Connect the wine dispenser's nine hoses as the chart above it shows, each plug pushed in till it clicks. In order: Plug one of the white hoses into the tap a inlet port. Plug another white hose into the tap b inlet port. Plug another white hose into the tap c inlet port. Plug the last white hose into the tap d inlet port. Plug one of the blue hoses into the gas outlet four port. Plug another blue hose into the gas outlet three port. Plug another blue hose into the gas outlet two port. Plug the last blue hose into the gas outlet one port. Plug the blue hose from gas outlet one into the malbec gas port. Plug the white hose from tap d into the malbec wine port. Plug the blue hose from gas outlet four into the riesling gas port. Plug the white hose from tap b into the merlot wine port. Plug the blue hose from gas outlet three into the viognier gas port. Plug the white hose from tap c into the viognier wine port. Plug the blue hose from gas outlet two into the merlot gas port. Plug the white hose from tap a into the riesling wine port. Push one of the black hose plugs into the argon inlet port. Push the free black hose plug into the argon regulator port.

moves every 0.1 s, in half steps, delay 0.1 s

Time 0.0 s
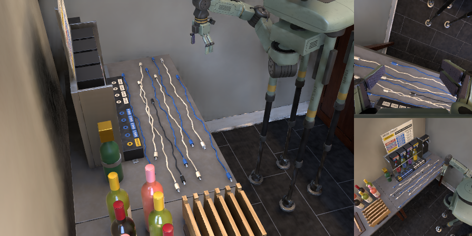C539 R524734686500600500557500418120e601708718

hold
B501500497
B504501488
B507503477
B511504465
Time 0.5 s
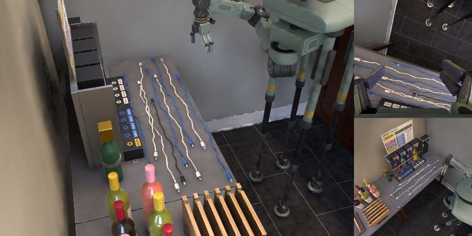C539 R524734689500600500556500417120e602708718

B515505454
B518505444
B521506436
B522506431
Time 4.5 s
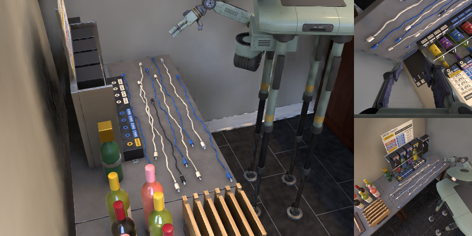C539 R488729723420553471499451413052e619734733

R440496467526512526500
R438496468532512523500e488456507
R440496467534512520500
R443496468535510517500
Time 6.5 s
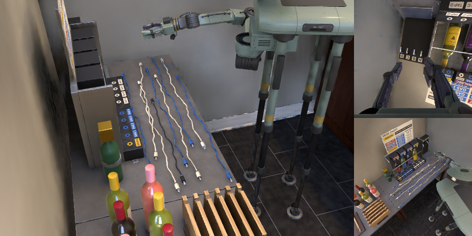C539 R453714703401517498505522403052e595719740

R472404435559464543500
R482406423565462546500
R492412413573460551500
R502422402577458555500
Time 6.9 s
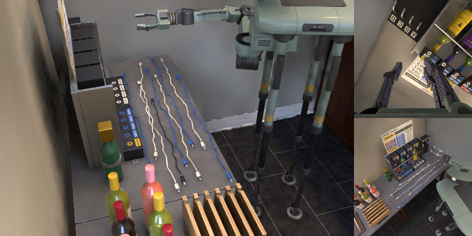C539 R448694688404492474515565425052e589716741

R514438395581458558500
R526460391585458560500
R535482391590456562500
R540508401589454560500
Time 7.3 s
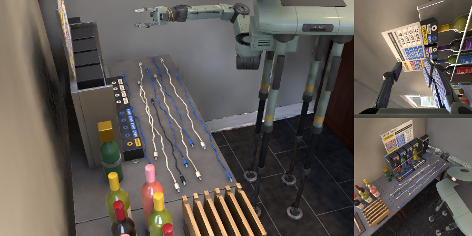C539 R451683666424483437494598480052e580713741

R544532415589452560500
R542554432587454556500e450492494
R539570450589452555500
R534580474584452551500
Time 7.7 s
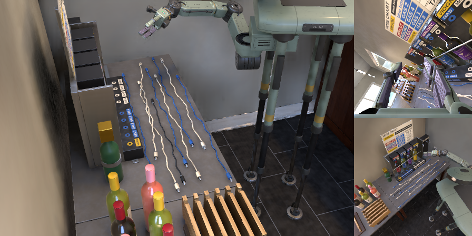C539 R461693648456513411446575537052e567709739

R529584495580452544500e456484488
R524584514576454537500e458486487
R517578530571456531500e460484486
R511566540562460524500e464484486
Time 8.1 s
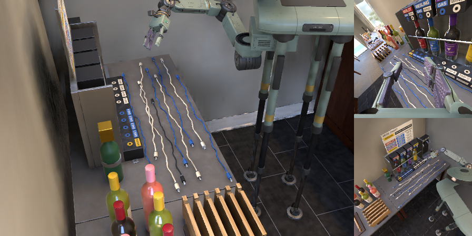C539 R466708649475548416417535544052e560707737

R508556546557464519500e467484487
R507546549552468514500e470488487
R504536548544472509500e477486488
R504526544536476507500e480488489
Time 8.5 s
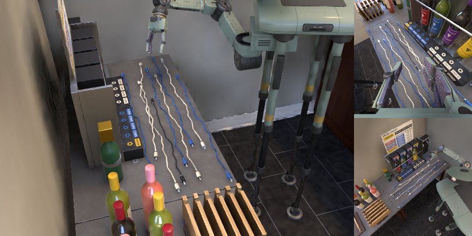C539 R467720659486575436405507529052e554705735

R502518536528482505500e483490491
R500512525520488503500e487494494
R500508516513492499500
hold
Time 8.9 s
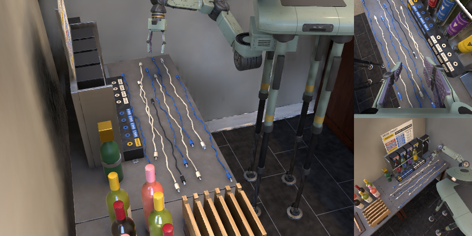C539 R468723666491586449402500518052e550703733

R501500502
hold
hold
R483506510505496502500
R461512520513490502500
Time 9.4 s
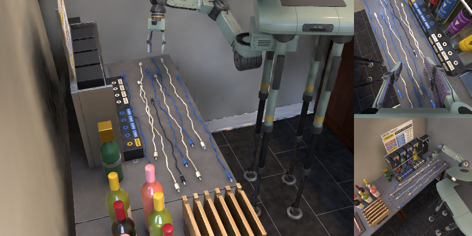C539 R466724668492587452401500516052e548702732

R442524528522482502500
R430536535527478503500
R428548536530478504500
R433560536531478503500
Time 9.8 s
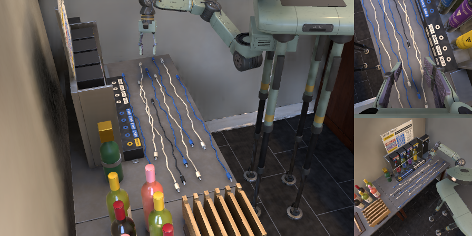C539 R455729673496593464400497503052e539701727

R442572531531476503500
R452582525530476504500
R465590520531476503500
R477592513530476504500
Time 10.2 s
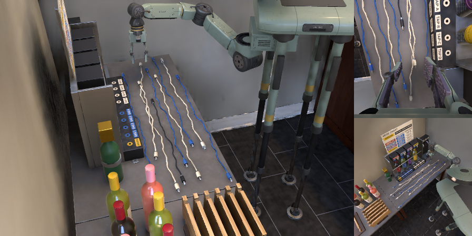C539 R443745680499599485401497485052e527703720

R486594508528478505500
R494592506523482503500
R499574503513490502500
R500554500505496502500
